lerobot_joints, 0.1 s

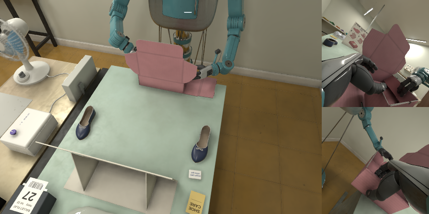R joints 24 26 -29 88 79 -72 -71, 410 -109 41, 0 25 -97, 2 97 25, 41, tips 16 21 124, 21 76 125, 4 77 125. L joints 4 16 -9 75 122 -53 -35, 431 109 79, -1 -99 -10, -98 3 -18, 48, tips 20 -18 124, 21 -81 125, 5 -81 125. Torso joints 370. Base. Camera 1296 244 850, -60 -19 -78, -28 96 -3
{"right_j1.pos": 23.6, "right_j2.pos": 26.1, "right_j3.pos": -28.7, "right_j4.pos": 88.1, "right_j5.pos": 78.9, "right_j6.pos": -72.5, "right_j7.pos": -70.7, "right_grip.pos": 43, "right_thumb_x.pos": 15.5, "right_thumb_y.pos": 20.6, "right_thumb_z.pos": 124.2, "right_index_x.pos": 21.2, "right_index_y.pos": 76.2, "right_index_z.pos": 125.4, "right_middle_x.pos": 4.1, "right_middle_y.pos": 76.9, "right_middle_z.pos": 124.8, "left_j1.pos": 4.4, "left_j2.pos": 15.8, "left_j3.pos": -8.8, "left_j4.pos": 74.7, "left_j5.pos": 121.9, "left_j6.pos": -52.9, "left_j7.pos": -34.8, "left_grip.pos": 50, "left_thumb_x.pos": 19.6, "left_thumb_y.pos": -18.0, "left_thumb_z.pos": 123.7, "left_index_x.pos": 21.0, "left_index_y.pos": -80.6, "left_index_z.pos": 124.9, "left_middle_x.pos": 4.5, "left_middle_y.pos": -80.6, "left_middle_z.pos": 124.9, "t1.pos": 369.7, "forward.pos": 0.0, "left.pos": 0.0, "turn_left.pos": 0.0}

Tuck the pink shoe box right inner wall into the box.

{"right_j1.pos": 24.2, "right_j2.pos": 26.2, "right_j3.pos": -29.6, "right_j4.pos": 88.2, "right_j5.pos": 77.3, "right_j6.pos": -72.8, "right_j7.pos": -69.3, "right_grip.pos": 35, "right_thumb_x.pos": 15.5, "right_thumb_y.pos": 24.6, "right_thumb_z.pos": 123.2, "right_index_x.pos": 21.2, "right_index_y.pos": 71.2, "right_index_z.pos": 124.4, "right_middle_x.pos": 4.1, "right_middle_y.pos": 72.9, "right_middle_z.pos": 124.8, "left_j1.pos": 4.4, "left_j2.pos": 15.7, "left_j3.pos": -8.8, "left_j4.pos": 74.1, "left_j5.pos": 121.9, "left_j6.pos": -53.2, "left_j7.pos": -35.2, "left_grip.pos": 54, "left_thumb_x.pos": 14.7, "left_thumb_y.pos": -13.8, "left_thumb_z.pos": 123.8, "left_index_x.pos": 21.0, "left_index_y.pos": -80.4, "left_index_z.pos": 124.9, "left_middle_x.pos": 4.0, "left_middle_y.pos": -79.3, "left_middle_z.pos": 124.8, "t1.pos": 369.4, "forward.pos": -0.2, "left.pos": 0.0, "turn_left.pos": 0.0}
